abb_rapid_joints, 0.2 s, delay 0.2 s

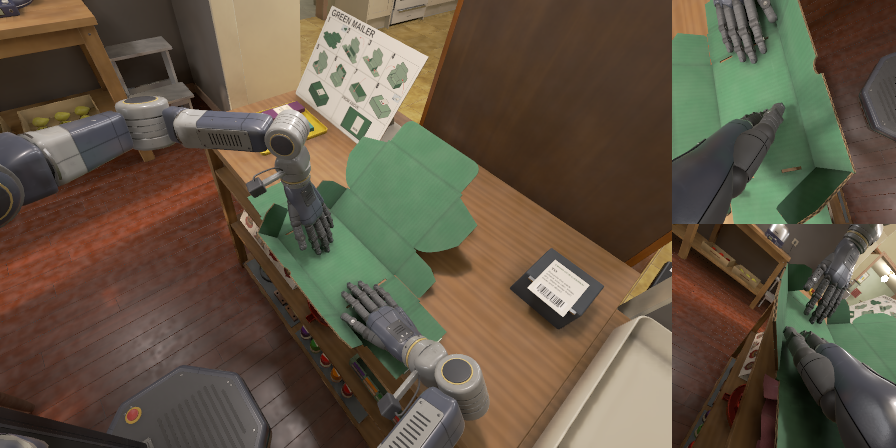R joints 50 49 -64 66 95 -83 -83, 506 -185 820, 3 28 -96, 9 95 29, 29, tips 55 104 74, 26 143 97, 4 154 101, -18 145 97, -40 123 85. L joints 24 77 -78 77 76 -91 -20, 500 107 904, -16 46 -87, -30 82 49, 29, tips 55 -104 74, 26 -141 100, 5 -154 102, -17 -145 98, -40 -123 85. Torso joints 545. Base. Camera 262 -302 1485, 44 46 -77, 78 -62 7
T_ROB_R: MoveAbsJ [50.4,48.8,-63.5,65.6,95.5,-83.1,-82.8], vmax, fine, tool0;
T_ROB_R: g_MoveTo 29.5;
T_ROB_R: Set_thumb [55.3,103.9,74.1];
T_ROB_R: Set_index [26.1,142.9,97.1];
T_ROB_R: Set_middle [4.2,153.8,101.3];
T_ROB_R: Set_ring [-17.9,145.5,96.8];
T_ROB_R: Set_little [-40.1,122.7,85.1];
T_ROB_L: MoveAbsJ [24.3,76.7,-78.1,77.0,76.4,-90.8,-20.0], vmax, fine, tool0;
T_ROB_L: g_MoveTo 28.8;
T_ROB_L: Set_thumb [55.4,-103.6,74.4];
T_ROB_L: Set_index [26.4,-141.1,100.0];
T_ROB_L: Set_middle [5.4,-153.8,101.6];
T_ROB_L: Set_ring [-17.4,-145.1,97.6];
T_ROB_L: Set_little [-40.0,-122.7,85.3];
Set_torso [544.6];
Set_base [0.0,0.0,0.0];

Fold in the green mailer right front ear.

T_ROB_R: MoveAbsJ [74.0,45.2,-68.8,80.8,88.3,-89.4,-77.8], vmax, fine, tool0;
T_ROB_R: g_MoveTo 10.7;
T_ROB_R: Set_thumb [53.0,104.4,74.0];
T_ROB_R: Set_index [28.0,137.4,103.2];
T_ROB_R: Set_middle [8.6,131.5,119.8];
T_ROB_R: Set_ring [-17.9,145.2,97.3];
T_ROB_R: Set_little [-40.2,122.7,85.1];
T_ROB_L: MoveAbsJ [22.4,77.1,-79.2,74.8,76.2,-91.9,-19.8], vmax, fine, tool0;
T_ROB_L: Set_index [26.7,-143.6,96.3];
T_ROB_L: Set_middle [1.7,-152.9,101.5];
T_ROB_L: Set_ring [-17.5,-145.0,97.3];
Set_base [0.1,0.0,0.0];
